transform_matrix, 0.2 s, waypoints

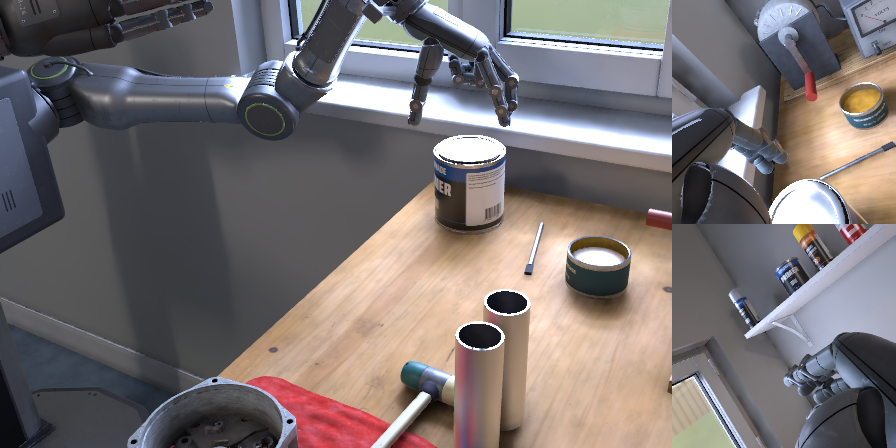R 708 -28 1353, 7 98 -18, 93 0 37, 114, tips 18 -13 147, 25 124 148, 5 125 149, -15 125 145, -33 123 122. L 854 372 1079, 3 1 -100, -94 -34 -3, 112, tips 18 10 148, 28 -121 149, 8 -120 149, -12 -49 76, -26 -47 71. Camera 1302 -610 1503, -50 72 -48, 84 54 -7
right matrix: -0.359 0.931 0.073 0.708 0.190 -0.004 0.982 -0.028 0.914 0.366 -0.175 1.353; gripper: 0.114; thumb: 0.018 -0.013 0.147; index: 0.025 0.124 0.148; middle: 0.005 0.125 0.149; ring: -0.015 0.125 0.145; little: -0.033 0.123 0.122
left matrix: 0.342 -0.939 0.034 0.854 -0.940 -0.342 0.008 0.372 0.004 -0.035 -0.999 1.079; gripper: 0.112; thumb: 0.018 0.010 0.148; index: 0.028 -0.121 0.149; middle: 0.008 -0.120 0.149; ring: -0.012 -0.049 0.076; little: -0.026 -0.047 0.071

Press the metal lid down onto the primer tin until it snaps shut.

right matrix: -0.359 0.931 0.074 0.708 0.190 -0.004 0.982 -0.028 0.914 0.366 -0.175 1.352
left matrix: 0.340 -0.922 0.184 0.839 -0.940 -0.339 0.034 0.350 0.031 -0.185 -0.982 1.093; gripper: 0.111; thumb: 0.019 0.009 0.148; index: 0.028 -0.120 0.150; middle: 0.008 -0.121 0.149; ring: -0.012 -0.049 0.078; little: -0.025 -0.047 0.071
